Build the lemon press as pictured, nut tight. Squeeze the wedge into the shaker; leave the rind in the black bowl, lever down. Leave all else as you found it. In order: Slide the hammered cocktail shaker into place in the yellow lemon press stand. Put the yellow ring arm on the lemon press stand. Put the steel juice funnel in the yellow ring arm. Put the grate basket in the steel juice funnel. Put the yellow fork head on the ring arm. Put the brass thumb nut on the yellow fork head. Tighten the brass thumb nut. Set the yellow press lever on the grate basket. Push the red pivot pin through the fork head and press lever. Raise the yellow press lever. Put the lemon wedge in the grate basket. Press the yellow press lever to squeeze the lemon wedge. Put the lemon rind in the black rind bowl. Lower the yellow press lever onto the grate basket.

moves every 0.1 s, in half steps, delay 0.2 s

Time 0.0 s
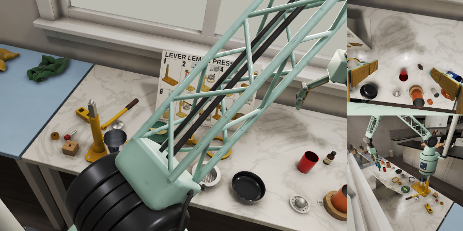C545 R654663426500600500597500476176e589495373

hold
B500502500
B500506500
B500512500
B500518500
B500524500
B500530500
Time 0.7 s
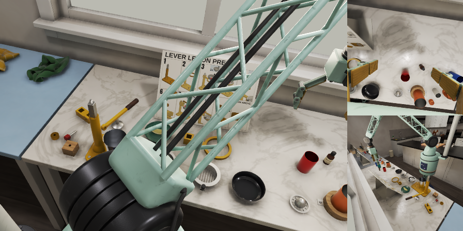C545 R651663427500600500597500476176e587495374

B500536500
B500541500
B500545500
B500550500
B500554500
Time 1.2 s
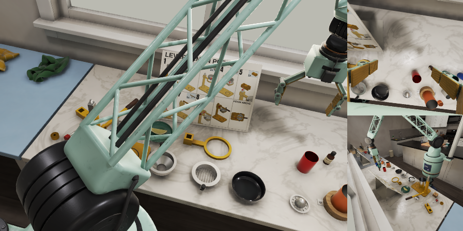C545 R633663432500600500597500476176e570495378

B500558500
B500560500
B500563500
B500566501
B500568501
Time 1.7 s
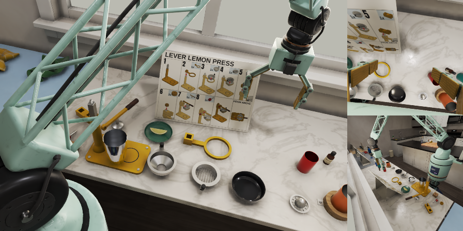C545 R603663439500600500597500476176e542495385

B500569500
B500569500
B500569500
B500569500
B500569500
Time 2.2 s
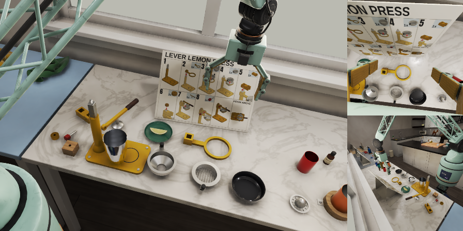C545 R566663448500600500597500477176e506495394

B500568500
B500565500
B500562500
B500559500
B500556500
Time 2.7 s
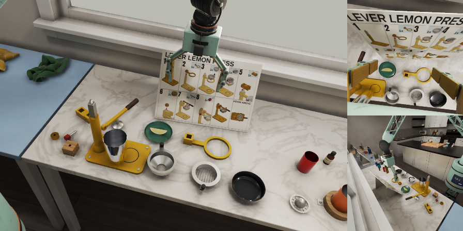C545 R531663457500600500597500477176e470495403

B500553500
B500548500
B500543500
B500538500
B500533500
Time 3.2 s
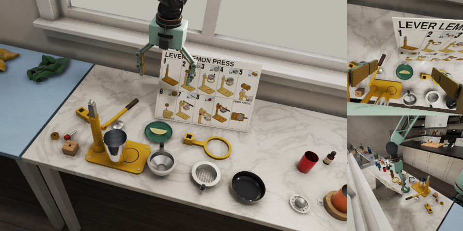C545 R503663463500600500597500477176e441495410

B500528500
B500522500
B500516500
B500510500
hold
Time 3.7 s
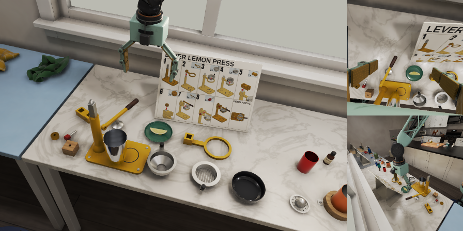C545 R488663467500600500597500477176e424495414

hold
hold
R492500467500496500460
R487500431500490500460
R482498403500486500460
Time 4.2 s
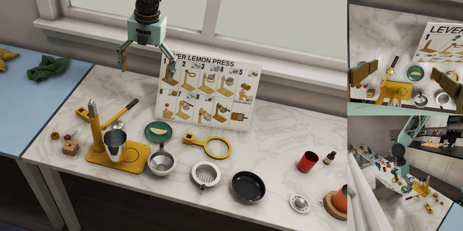C545 R486663467500600500597500477176e422495414

R478498396500484500460
R476500390499484501460
R477498388499486501500
R479500390497486503500
R477500388497484503500
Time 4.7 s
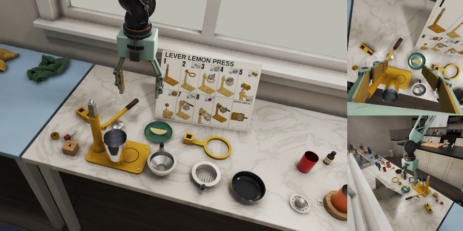C545 R481663440501600501600499491114e421485401

R477500391496484501500
R474502391496486501500
R466508396496486501500
R457516407497486503500
R451522442496490501500
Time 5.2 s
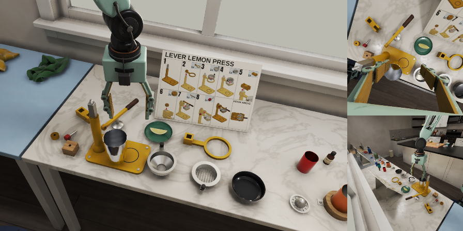C545 R475664410502600502600498505111e422477384

R453524478496496501500
R469516498
hold
hold
hold
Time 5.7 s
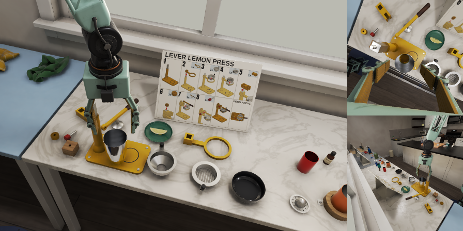C545 R464668399501600501599498511111e422475379

hold
hold
R499524501
R496546501
R499560501
